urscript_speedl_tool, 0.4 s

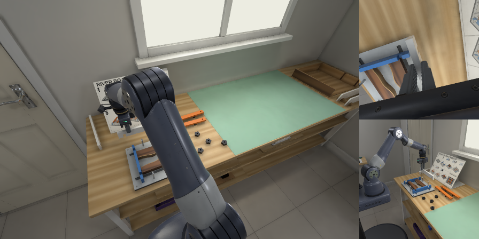R -251 601 531, -1 100 0, -37 0 93, 11. Base. Camera 1524, 0 71 71, 100 0 0

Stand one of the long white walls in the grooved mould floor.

speedl(in_tool([-0.052, -0.122, 0.070, -0.01, 0.00, -0.04]), a=5)
rq_move(255)
set_base([0.000, 0.000, 0.000])
